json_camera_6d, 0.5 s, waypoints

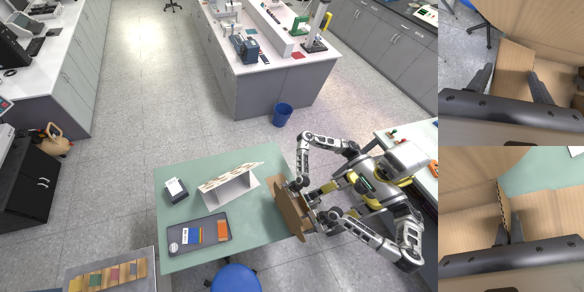R 409 336 1241, -42 61 67, -30 -79 53, 3. L 490 464 1083, -48 57 66, -29 -82 49, 67. Base. Camera 1241, -1 -55 -83
{"right": {"position": [0.409, 0.336, 1.241], "rotation": [-0.855, -0.020, -0.519, -0.304, -0.790, 0.533], "gripper": 0.003}, "left": {"position": [0.490, 0.464, 1.083], "rotation": [-0.826, -0.043, -0.561, -0.292, -0.820, 0.493], "gripper": 0.067}, "base": [0.000, 0.000, 0.000]}

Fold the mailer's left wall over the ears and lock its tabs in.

{"right": {"position": [0.406, 0.340, 1.242], "rotation": [-0.855, -0.020, -0.519, -0.305, -0.790, 0.533], "gripper": 0.000}, "left": {"position": [0.485, 0.463, 1.089], "rotation": [-0.838, -0.113, -0.533, -0.283, -0.745, 0.604], "gripper": 0.059}, "base": [0.000, 0.000, -0.001]}
